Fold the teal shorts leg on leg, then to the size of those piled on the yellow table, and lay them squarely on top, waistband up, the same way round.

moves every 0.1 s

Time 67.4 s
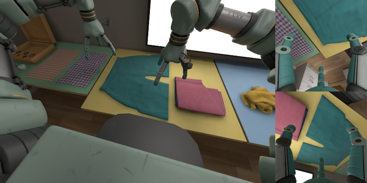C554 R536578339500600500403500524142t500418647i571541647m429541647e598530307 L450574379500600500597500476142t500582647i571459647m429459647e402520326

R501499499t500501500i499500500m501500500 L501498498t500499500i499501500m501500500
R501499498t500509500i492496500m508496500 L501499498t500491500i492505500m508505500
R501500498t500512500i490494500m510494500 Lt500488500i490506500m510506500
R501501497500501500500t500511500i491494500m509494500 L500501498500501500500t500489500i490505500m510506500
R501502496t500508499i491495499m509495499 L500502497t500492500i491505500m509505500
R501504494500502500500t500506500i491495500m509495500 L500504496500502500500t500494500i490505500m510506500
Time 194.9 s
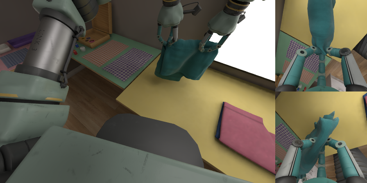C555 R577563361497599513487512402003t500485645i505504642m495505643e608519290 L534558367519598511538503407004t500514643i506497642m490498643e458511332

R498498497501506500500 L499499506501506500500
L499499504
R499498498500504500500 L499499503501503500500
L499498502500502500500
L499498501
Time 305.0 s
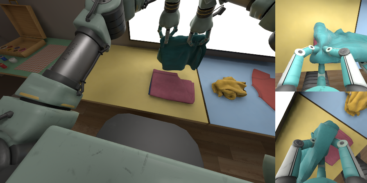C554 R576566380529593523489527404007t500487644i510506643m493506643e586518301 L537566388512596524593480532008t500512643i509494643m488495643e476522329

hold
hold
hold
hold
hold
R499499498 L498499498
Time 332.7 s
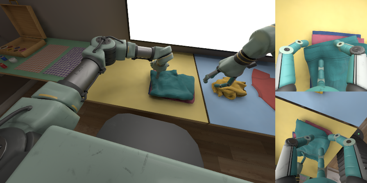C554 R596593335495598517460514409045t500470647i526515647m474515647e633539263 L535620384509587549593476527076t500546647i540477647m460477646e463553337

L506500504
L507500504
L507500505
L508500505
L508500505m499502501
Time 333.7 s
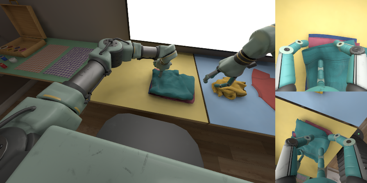C554 R596593335495598517460514409045t500470647i526515647m474515647e633539263 L541620388509587549593476527077t500546647i540477647m460475647e470555336

L504500502m498505500
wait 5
Lm497503501
hold
hold
hold
hold
Lm497502500
hold
hold
hold
hold
L500497499m497501501
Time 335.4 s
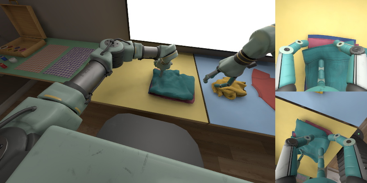C554 R596593335495598517460514409045t500470647i526515647m474515647e633539263 L542620388509587549593476526077t500546647i540477647m460477646e471555335

L499494499500500500500
L499488499499500500500
L499482498498500500500m497501500
L497477496497500500500
R499498499 L494474494496500500500
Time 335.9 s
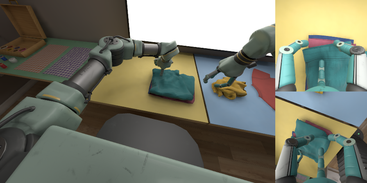C554 R596593335495598517460514409045t500470647i526515647m474515647e633539263 L542616388509588547593476527078t500546647i540477647m457478647e471552335

L487474491495500501500m501499500
L480474490494500501500m503499500
L472477487493500501500
L465478485493500501500e468486506
Re498497503 L459481483493500501500e462488506
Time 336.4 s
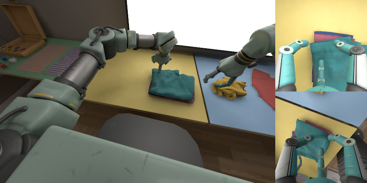C554 R596593335495598517460514409045t500470647i526515647m474515647e633539263 L535607384508591541594479528077t500546647i540477647m459477647e463545337

L456482482493500502500e461489505
L455484481493500502500
L456484480493500502500
L458485479493500501500
L461485478492500501500
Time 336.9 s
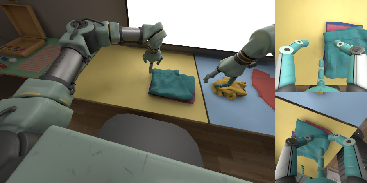C554 R596593335495598517460514409045t500470647i526515647m474515647e633538263 L519602376506594532594484530077t500546647i540477647m459477647e447540338

L463485478492500502500
L465485477492499502500
L467486476492499502500
L470487477492500502500
L474490479493500501500
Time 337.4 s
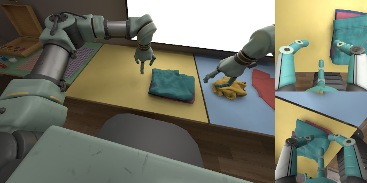C554 R596593335495598517460514409045t500470647i526515647m474515647e633538263 L506596368504597523594489532077t500546647i540477647m459477647e435536337

L478492483495500501500
L484494487496500501500
L489495490
hold
L496498496499500500500
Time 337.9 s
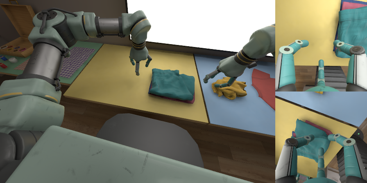C554 R596593335495598517460514409045t500470647i526515647m474515647e633538263 L500594363503598518594492532077t500546647i540477647m459477647e430534336

hold
hold
hold
R498498499 L500499498500499500500
R496499499500500499500 L502499497500498499500t500499500i499501500m501500500
R493499498501499499500 L505499495501496498500
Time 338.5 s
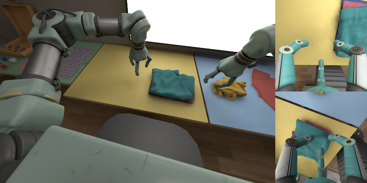C554 R596593335495598517460514409045t500470647i526515647m474515647e633538263 L500594362503599517594492533077t500546647i540477647m459477647e429534336

R490499498501499498500 L509499492501493498500
R487500498502498498500 L512500489501490497500t500495499i494503499m506503499
R484500498502498498500 L516500486501487496500t500497500i497502500m503502500
R481502498503497497500 L518502484502485495500t500495499i494503499m506504499
R480503498503497497500 L520502482502484494500t500489498i488507497m512507497
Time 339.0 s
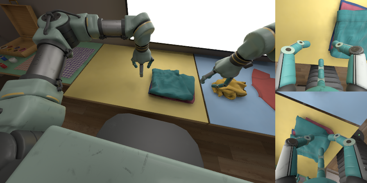C554 R592593335497598519463517409045t500470647i526515647m474515647e632538264 L505595359505598519589487545068t500542647i536479646m464479647e432535337

R479504497504496496500 L521503481502483494500t500498500i497502500m503502500
R479505497504496496500 L520504482502482494500t500494499i494504499m507504499
R479506497504496496500 L520506482502481494500t500503501i504498501m496498501
R480507498504496497500t500501500i499499500m502499500 L520507483503481494500t500501501i501499501m499499501
R481508498503497497500m501499500 L519508484503482493500t500501501i503498501m497498501
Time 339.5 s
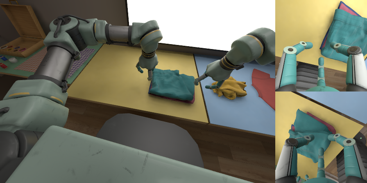C554 R584596334501597524468523408044t500470647i526515647m474515647e631539267 L513597352507597523574479564057t500537646i531482646m469482646e438539338

R482509498504497497500 L518509485502482493500t500500501i501499501m500500501
R482510498504497496500 L516509486502482493500t500496499i495503499m506503499
R483511498504496496500 L516509487502482494500t500497500i498501500m503502500
R484511498504496496500 L515510487502482494500t500495499i494503499m506503499
R485512498503496497500 L514510488502482494500t500489497i488507496m512507496
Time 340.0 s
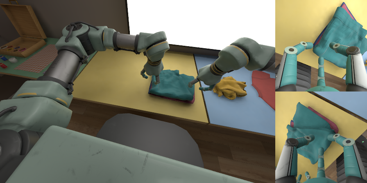C554 R578600334504596529474529408042t500471647i525514647m475514647e629540271 L520601347509596528555472578050t500534646i529483646m472484646e445543339

R486512499503496497500 L513512489502481494500t500499500i499501500m502501500
R486513499504496496500 L512512490502481494500t500494499i493504498m507504498
R487513500504497496500 L512512491503481494500t500502502i504498503m495497503
R488514499504497496500 L511513492503482494500t500498500i498501500m502501500
R489513500504497497500 L510513494503483494500t500501501i502499502m497498502
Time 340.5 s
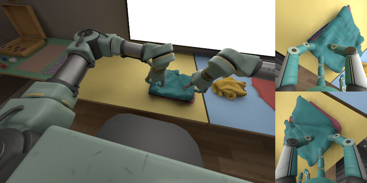C554 R573605334507594534479534408042t500471647i525514647m475514647e627543274 L525606344509594533532466588039t500529646i524486646m477486646e451549339

R490514500503497497500 L509513495502484494500i501499501e513509499
R491515500503498498500e496506507 L508514496502489496500e511507499
R492517500502499498500e495511508 L507515496502493497500e509504499
R492518500502499499500 L506518497e509502499
R493520500502499499500 L506520497502499499500
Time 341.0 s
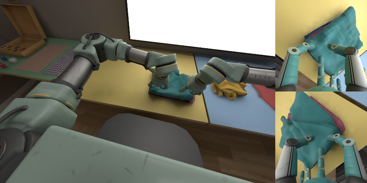C554 R571611334509592537483538409042t500471647i525514647m475514647e625546277 L528611343508593537517462591041t500529646i524486647m476486647e456551338

R494521500502500499500 L505522497
R495521499 L504521497e506510499
R495518500 L503519498501500499500e506505499
R496515500501500500500 L502515499e506501499
R497511500 L500511499501500500500e505503499
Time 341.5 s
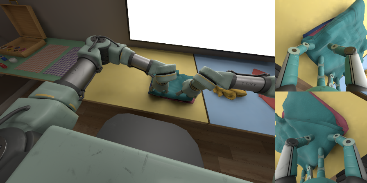C554 R569620335509592539483540410042t500471647i525514647m475514647e624551279 L531620342509592539516460590041t500529646i524486647m476486647e459553338

R498507499501500500500 L499507499501500500500e501503500
R498503500 L499504500
R499501502501500499500 L500502502
R499500506502500499500 L501500505501500499500i501500500
R500499510 L501499509502500499500m499500500
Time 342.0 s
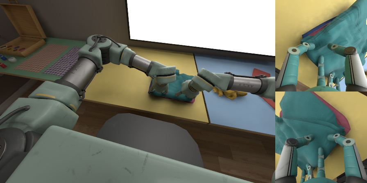C554 R569621335510591540483541410042t500471647i525514647m475514647e623552280 L531621343509591539516460590041t500529646i524486646m476486647e460552338

R501500514503500499500 L502500513503500499500
R501500517504500499500 L503501516504500499500
R502500520504500499500 L504501519504500499500e501497500
R502500522504500499500 L504500520505501499500e502493500
R502500523504500499500 L504500521504500499500e502493499
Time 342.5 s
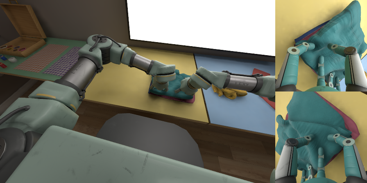C554 R569621341510590543484544412042t500471647i525514647m475515647e622553281 L532621348510590543516456588041t500529646i525486646m475486647e460552338

R502500523 L504500521
R502499523 L504499521502500499500
R502500524502500499500 L504500521
R502500524m499500500 L504500522
R502500524502500500500 L504499522502500500500
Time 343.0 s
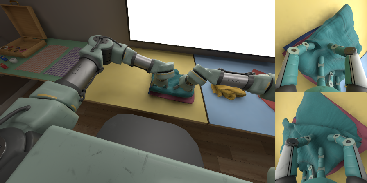C554 R573624349512588546483547414042t500471647i525514647m476515646e621557281 L537625356511588546517453587041t500529646i525486646m475486647e463554338

R503500524502500500500i499500500 L504500522m499500500
R503500523 L504500521
R503500523m498499501 L504500522501500499500
R503500523502500499500 L504499522501500499500
R503500524m497499501 L504499522
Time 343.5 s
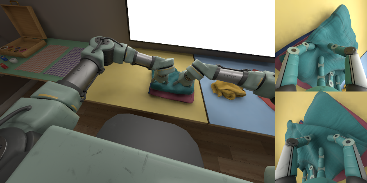C554 R575624358512587547483549414041t500471647i524515646m476515646e619558284 L539625365512588547517452586041t500529646i525485646m476486646e464555338

R503500524i501500500 L504499522502500499500
R504500524m497499501 L504500522
R504500524m497499501 L504500522
R504501524i502500501 L504500522
R504501523 L504500522
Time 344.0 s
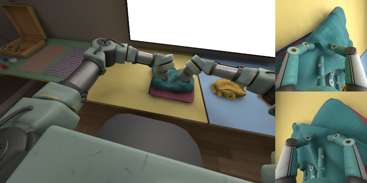C555 R576624367512587548483549415041t500471647i524514646m475514646e615559287 L541625373512587548517451585041t500529646i525485646m475486646e466557337

R504502523 L504500522i499500501m498500501
R504502523 L503500522
R504502523 L503500522
R505503524m497500501 L503501522i500501500
R505503523i502500501 L504501522
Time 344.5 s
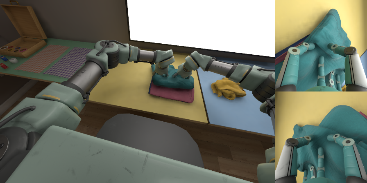C554 R578625376512587548483549415041t500471647i524514646m475514646e611560291 L543625382512587548517451585042t500529646i524485647m474486647e469558337

R506503524 L504501522
R506503523 L504500522
R506503522 L503501521i500501499m499500500
R505503519i503501501 L503501518
R504503516 L503501515m500499500
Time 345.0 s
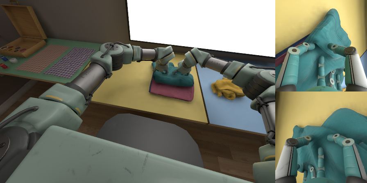C554 R581625385512587548483549415041t500471647i524514647m475514646e606561295 L545625390512587548517451585041t500529646i524486647m475487646e474560335

R503503512 L502500511i501501500
R502502508 L501500507m500499501
R501502504m497501501 L500500504
hold
Ri502501500m497502501 Lm499499501
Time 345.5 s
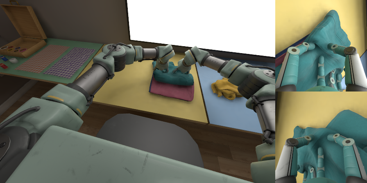C555 R582626388512587548483550415042t500471647i525514647m475513646e604562296 L546625393512587548517451585041t500529646i525486646m476486647e476561334

Ri502502500
hold
Rm497502501 Li501500500
Rm497503501
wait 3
Lm498500500
hold
R499501498i502500501 L498500498
R498501496m498502502 L498500497i500500501
R498501493 L498500494
R497501490499500500500 L497500492499500501500
R497501488 L497500489m499499501
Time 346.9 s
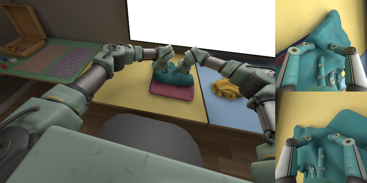C555 R581626387512587548483550415042t500471647i526514647m476514647e604562296 L545626392512587548517451585041t500529646i525486647m475487646e475560334

R496501486498500500500i501501500m497503501 L497500487498500501500
R495501484 L497500485m499498501
R495500483498500500500i501502500 L496500484498500500500i500499500m499497501
R495500482498500500500i501503501m496505501 L496500484498500500500i500498500m499496501
R495500482497500501500m496506501 L496500484498500500500
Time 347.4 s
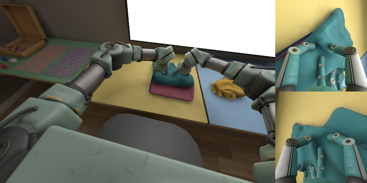C555 R580626382512587547483549414041t500471647i525513646m475512647e607561293 L544626387512588546518452586040t500529646i525487647m475488646e472559335

R495501482i501504501 L497500485498500501500i501498500m499495501
R495501482497500501500m497507501 L497500484497500501500i501498500
R496501482497500500500i500505501 L497500484m499495501
R496501483496501500500 L497500484497500501500i501498500m499495501
R496501483m497506501 L497500484497500501500m499495501
